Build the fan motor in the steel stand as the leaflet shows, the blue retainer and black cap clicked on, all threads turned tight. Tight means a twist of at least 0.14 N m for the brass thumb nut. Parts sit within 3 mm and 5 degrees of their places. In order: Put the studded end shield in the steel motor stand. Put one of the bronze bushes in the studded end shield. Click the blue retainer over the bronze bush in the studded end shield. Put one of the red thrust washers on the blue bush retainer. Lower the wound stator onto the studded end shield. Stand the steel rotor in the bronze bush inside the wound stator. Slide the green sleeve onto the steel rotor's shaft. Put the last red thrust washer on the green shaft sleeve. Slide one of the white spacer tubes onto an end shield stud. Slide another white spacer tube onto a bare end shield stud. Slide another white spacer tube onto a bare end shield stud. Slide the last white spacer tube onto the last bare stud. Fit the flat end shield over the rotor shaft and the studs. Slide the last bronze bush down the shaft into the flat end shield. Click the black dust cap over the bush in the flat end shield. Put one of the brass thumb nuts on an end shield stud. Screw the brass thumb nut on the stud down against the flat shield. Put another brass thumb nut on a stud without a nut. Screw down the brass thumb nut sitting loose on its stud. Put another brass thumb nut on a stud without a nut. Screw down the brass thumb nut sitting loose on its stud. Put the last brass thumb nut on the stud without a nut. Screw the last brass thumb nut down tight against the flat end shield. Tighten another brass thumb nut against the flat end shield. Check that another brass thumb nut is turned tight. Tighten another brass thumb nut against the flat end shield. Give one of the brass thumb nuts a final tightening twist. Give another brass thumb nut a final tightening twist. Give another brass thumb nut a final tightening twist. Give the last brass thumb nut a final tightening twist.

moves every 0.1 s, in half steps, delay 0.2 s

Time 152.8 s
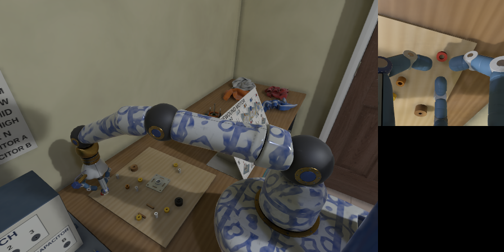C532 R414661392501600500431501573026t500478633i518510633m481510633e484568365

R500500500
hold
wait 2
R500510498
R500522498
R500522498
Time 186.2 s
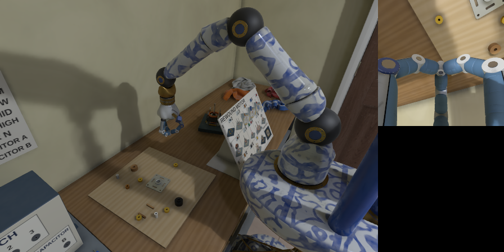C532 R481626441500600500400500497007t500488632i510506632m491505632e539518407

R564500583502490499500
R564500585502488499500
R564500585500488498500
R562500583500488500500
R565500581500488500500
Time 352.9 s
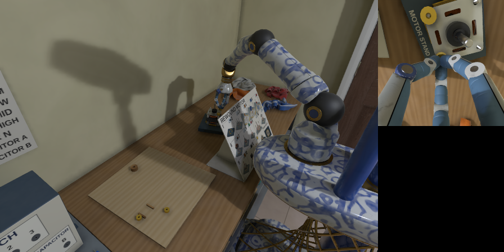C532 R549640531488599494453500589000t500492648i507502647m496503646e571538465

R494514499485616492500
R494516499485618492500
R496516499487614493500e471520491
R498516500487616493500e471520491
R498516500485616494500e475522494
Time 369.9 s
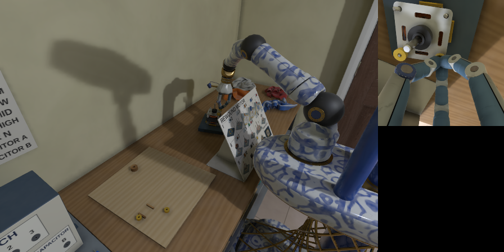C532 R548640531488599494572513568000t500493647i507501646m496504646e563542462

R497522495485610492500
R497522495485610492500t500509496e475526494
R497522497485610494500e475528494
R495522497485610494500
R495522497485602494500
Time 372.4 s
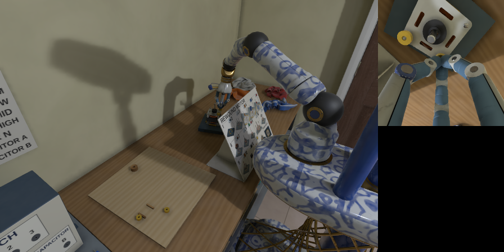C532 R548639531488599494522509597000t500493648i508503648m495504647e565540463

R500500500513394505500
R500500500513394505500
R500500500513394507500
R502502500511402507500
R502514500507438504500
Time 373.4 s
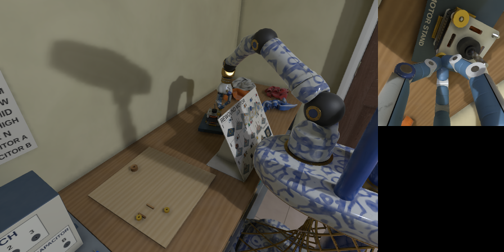C532 R549640531488599494413492549000t500494646i508503647m496506646e574538466

R495522495485610492500t500507498m506491496
R495522495485612492500
R497522495485610494500
R499524496485610494500
R499524498485610492500
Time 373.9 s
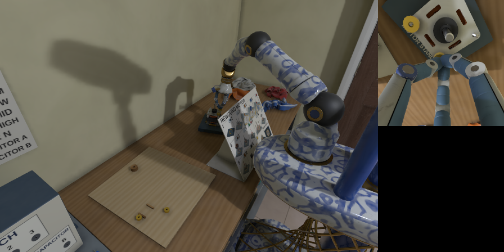C532 R548640531488599494497505600000t500495647i509502647m497507646e568540464

R497522497485610492500
R497522497485610492500i488495494e471524491
R497522497485610492500e471526491
R497522497485608492500e475526494
R497522495485610492500
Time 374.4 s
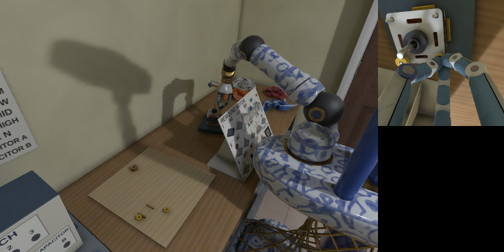C532 R549641531488599494579514560000t500495647i509502648m499506646e562543462

R497522495485610492500
R497522497485610492500
R497522497485610492500
R499522496485604492500
R499522496491564496500
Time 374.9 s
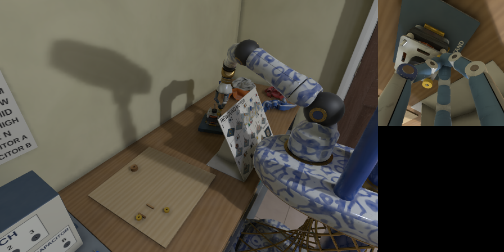C532 R548641531487599494588508453000t500495647i510501648m500507646e557547460

R499522496494524499500
hold
hold
R497508495
R497498495
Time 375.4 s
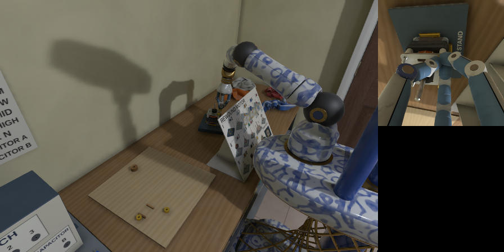C532 R548641531487599494564504423000t500494648i511499648m501507645e556548460

R499486496
R499478496m503492497
R499482498500502500500t500506497i488499496m502493498
Ri489499496
Rm502493498
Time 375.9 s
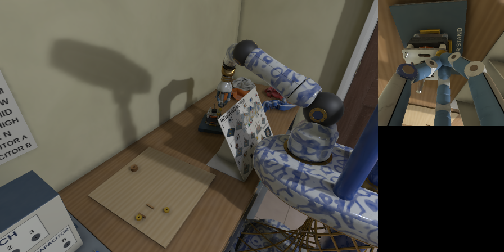C532 R548638530487599493564503423000t500494648i510500648m500506646e556547459

Ri490499496m501494498
Rt500505497
hold
Rt500505498i492500497m500494499
Ri491500496m501494498
hold
Rt500504498i492500497m500495499
R500498500i493500497m501496499
R500482500t500500498i496502497m497497499e495498495
R499460498t500492499i503506498m490502500
R490448481500494500500t500486499i509509499m484505500
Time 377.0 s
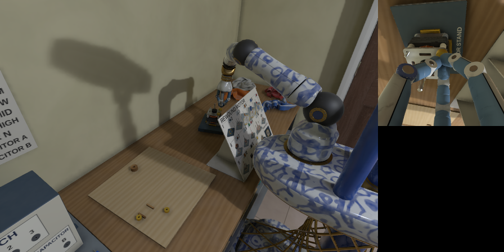C532 R548637531488599494563503423000t500493648i510501648m498506647e556546459

R483442459502488499500t500486500i510509500m485505501
R471464433502482499500m490504500
R461494413502478499500t500497500i503502500m496502500
R459510406502474499500
R458512401502472499500
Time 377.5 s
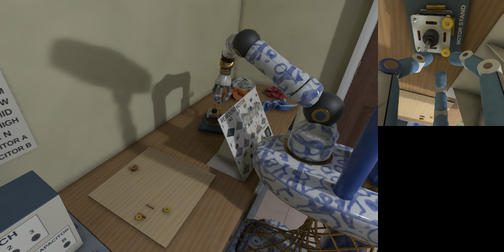C532 R543625519488599495571505430027t500478647i519511647m481510647e553536449

R457512403502474499500
R457512403502474499500e484474428
R457514403502474499500e486478429
R457514403502474499500
R457512405502474499500
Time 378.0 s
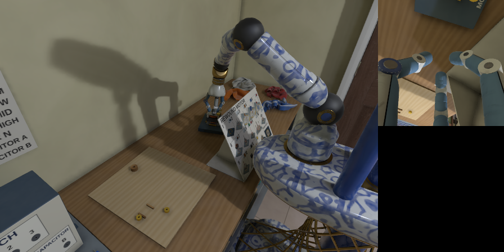C532 R533629495490599496585506448028t500478647i519511647m481511646e547525428

R457512405500474498500
R457512403500472498500
R459512406502474499500
R457512403502474499500
R459514406502474499500
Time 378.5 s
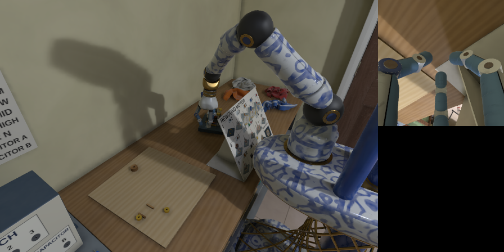C532 R520633465493600496596506474028t500478647i519511647m481511646e547520410

R457514405502474499500
R457512403502474499500e501504443
R457512403500474500500e501506443
R457512405500474500500
R457512405502474499500
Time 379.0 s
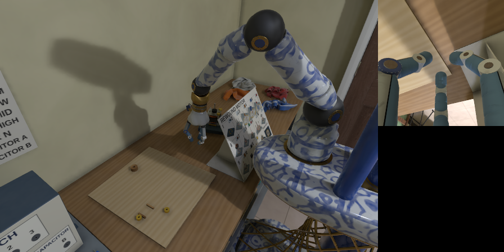C532 R508636438495600498600505499028t500478647i519511647m481511646e548519393

R457512403502474499500
R459512406500474500500
R459512406500474500500
R457514405502474499500
R457512403502474499500
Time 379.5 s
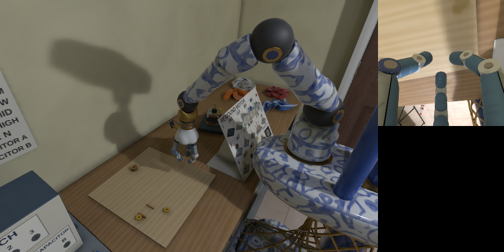C532 R496640411497600498597504525028t500478647i519511647m481511646e548522379

R459512404500474498500
R459512406500474500500
R458520408500474500500
R461528413500474500500
R471544433500476500500
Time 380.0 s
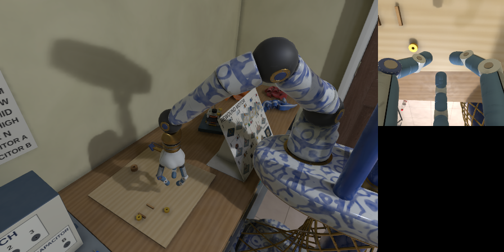C532 R485644384499600500587501549028t500478647i519511647m481511646e547530366

R483558461500480500500
R490556483500488500500
R497542497
R500524500498498501500
hold
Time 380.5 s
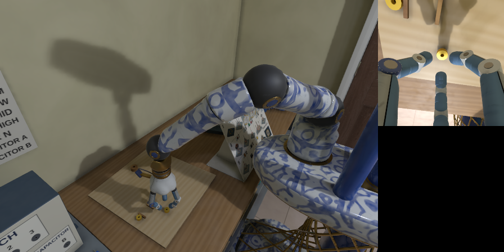C532 R479656371501600501578499563028t500478647i519511647m481511646e542542361

hold
hold
R502510500
R504520501
R503522503
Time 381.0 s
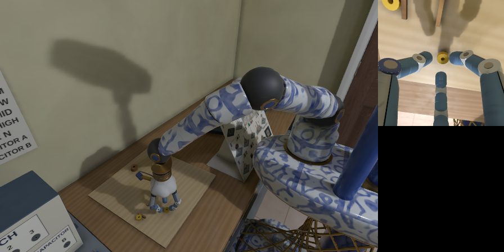C532 R479659371500600500577500564028t500478647i519511647m481511646e541544361

R501518502
R500512500
R500506500
R500502500
hold
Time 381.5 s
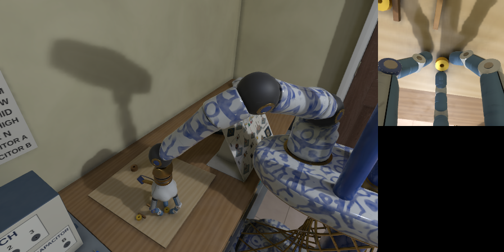C532 R479664372500600500577500563028t500478647i519511647m481511646e539547361

hold
Rt500503500i497498500m502499500
Rt500506500i495497500m504498500
hold
Rt500506500i495497500m504497500
Rt500506500i495497500m504497500
Rt500506500i499499500m501500500
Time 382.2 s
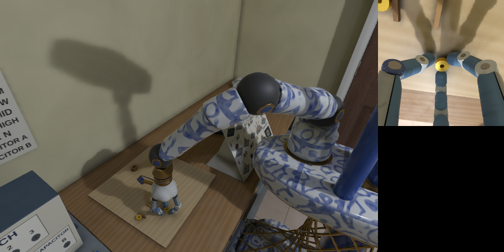C532 R479664372500600500577500563020t500483647i515509647m484510647e539547361

Rt500503498i496498497m504498498
Rt500505497i491495495m508495496
Rt500508495i487492492m512492493
Ri488493493
Ri488494494m512494494
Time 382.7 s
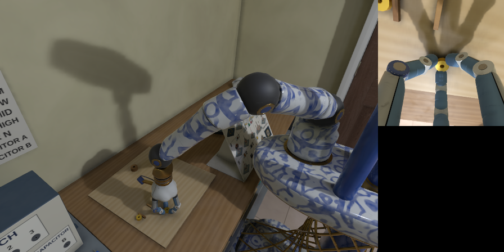C532 R479664372500600500577500563015t500486647i513508647m485509647e539547361

hold
Rm511494494
Ri488495494
hold
R500496500
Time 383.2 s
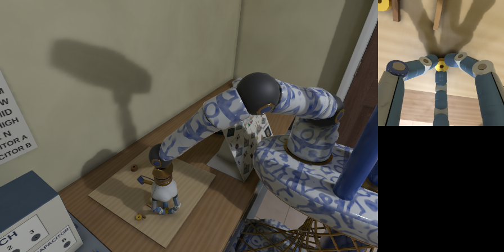C532 R479664372500600500577500563014t500487646i513507646m486509646e539547361

R502478500e510488492
R502454500
R500430500500498500500
R501412504500496498500
R506404516500494498500
